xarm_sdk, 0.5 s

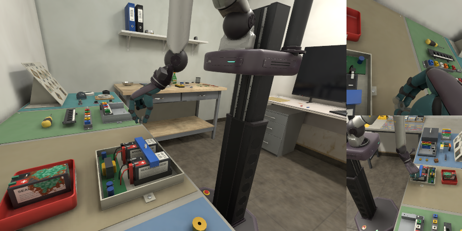R 453 -10 103, 0 0 -100, 85 -53 0, 10, tips 16 34 124, 24 60 125, 7 59 125, -10 41 58, -22 41 52. Base. Camera 595 512 298, -44 -84 -31, -89 45 4
arm.set_servo_cartesian([453.5, -9.9, 102.9, 179.9, 0.0, 57.7])
arm.set_gripper_position(89)
arm.move_thumb(15.7, 34.4, 124.4)
arm.move_index(23.6, 60.0, 125.4)
arm.move_middle(6.7, 59.1, 125.4)
arm.move_ring(-9.9, 40.7, 58.2)
arm.move_little(-21.7, 40.7, 52.4)
base.move(0.0, 0.0, 0.0)

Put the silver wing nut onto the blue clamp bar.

arm.set_servo_cartesian([473.4, 95.3, 106.7, 180.1, -0.1, 79.1])
arm.set_gripper_position(0)
arm.move_thumb(15.7, 40.5, 123.1)
arm.move_index(22.8, 56.1, 124.3)
arm.move_middle(5.7, 55.1, 123.4)
arm.move_ring(-9.8, 41.6, 56.8)
arm.move_little(-21.8, 41.9, 51.2)
base.move(-0.1, 0.0, 0.0)
